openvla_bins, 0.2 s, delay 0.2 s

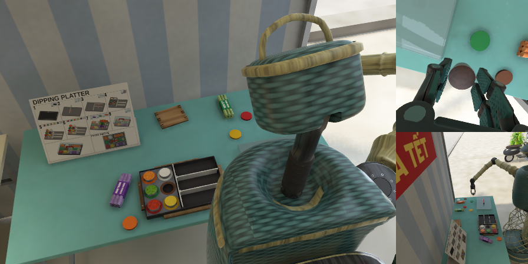R 489 -107 1567, 3 67 74, -23 -72 65, 47. Base. Camera 2039, -3 -67 -74

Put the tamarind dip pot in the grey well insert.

89 143 112 128 128 128 98 128 128 128
